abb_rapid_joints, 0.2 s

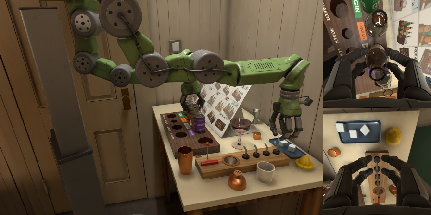R joints 25 24 51 15 35 -109 124, 578 -427 113, 0 0 -100, -39 -92 0, 20, tips 18 -18 147, 18 18 146, -18 18 146, -18 -18 147. L joints -36 -13 66 54 126 126 -43, 468 -28 133, 18 9 -98, 84 -54 10, 33, tips 19 24 146, 18 -25 146, -18 -25 146, -18 25 146. Torso joints 828. Base. Camera -155 -800 529, 46 81 -36, 85 -52 -7
T_ROB_R: MoveAbsJ [24.6,24.0,51.0,15.1,35.0,-109.4,123.6], vmax, fine, tool0;
T_ROB_R: g_MoveTo 20.0;
T_ROB_R: Set_thumb [18.4,-18.1,146.6];
T_ROB_R: Set_index [18.4,18.0,146.3];
T_ROB_R: Set_middle [-18.4,17.9,146.4];
T_ROB_R: Set_ring [-18.4,-18.0,146.6];
T_ROB_L: MoveAbsJ [-35.8,-13.4,66.5,53.5,125.5,125.7,-43.2], vmax, fine, tool0;
T_ROB_L: g_MoveTo 33.2;
T_ROB_L: Set_thumb [19.2,24.1,145.8];
T_ROB_L: Set_index [18.4,-25.1,145.8];
T_ROB_L: Set_middle [-18.4,-25.0,145.7];
T_ROB_L: Set_ring [-18.4,24.8,145.7];
Set_torso [827.7];
Set_base [0.0,0.0,0.0];

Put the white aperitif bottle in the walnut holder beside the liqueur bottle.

T_ROB_R: MoveAbsJ [24.6,24.1,50.8,15.1,35.0,-109.3,123.6], vmax, fine, tool0;
T_ROB_R: g_MoveTo 19.9;
T_ROB_R: Set_thumb [18.4,-18.3,146.0];
T_ROB_R: Set_index [18.4,18.2,146.4];
T_ROB_R: Set_middle [-18.4,18.2,146.5];
T_ROB_R: Set_ring [-18.4,-18.5,146.5];
T_ROB_L: MoveAbsJ [-35.7,-8.8,65.8,48.0,124.0,128.5,-45.3], vmax, fine, tool0;
T_ROB_L: g_MoveTo 18.5;
T_ROB_L: Set_thumb [18.9,9.7,141.2];
T_ROB_L: Set_index [18.4,-2.7,138.0];
T_ROB_L: Set_middle [-18.4,-3.0,138.1];
T_ROB_L: Set_ring [-18.4,2.8,138.3];
